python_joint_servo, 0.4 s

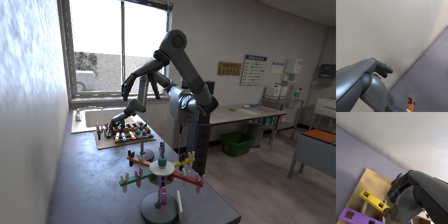R joints 132 17 -124 104 76 -47 124, 554 126 73, 8 -1 -100, 100 -4 8, 26, tips 17 25 124, 25 68 125, 6 68 125, -13 40 67. L joints 30 100 18 74 93 -101 -5, 440 606 415, 0 0 -100, -100 0 0, 96, tips 17 13 122, 29 -106 123, 6 -107 125, -18 -107 121. Torso joints 606. Base. Camera 503 1210 535, -25 -93 -28, -97 25 6
right.servo_j([2.300, 0.290, -2.159, 1.817, 1.319, -0.826, 2.159])
right.gripper.move(0.026)
right.move_thumb(0.017, 0.025, 0.124)
right.move_index(0.025, 0.068, 0.125)
right.move_middle(0.006, 0.068, 0.125)
right.move_ring(-0.013, 0.040, 0.067)
left.servo_j([0.525, 1.743, 0.316, 1.295, 1.632, -1.769, -0.093])
left.gripper.move(0.096)
left.move_thumb(0.017, 0.013, 0.122)
left.move_index(0.029, -0.106, 0.123)
left.move_middle(0.006, -0.107, 0.125)
left.move_ring(-0.018, -0.107, 0.121)
torso.move(0.606)
base.move(0.000, 0.000, 0.000)

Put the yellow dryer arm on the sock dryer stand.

right.servo_j([2.254, 0.255, -2.174, 1.794, 1.280, -0.827, 2.192])
right.move_thumb(0.016, 0.025, 0.124)
left.servo_j([0.524, 1.742, 0.317, 1.296, 1.631, -1.770, -0.093])
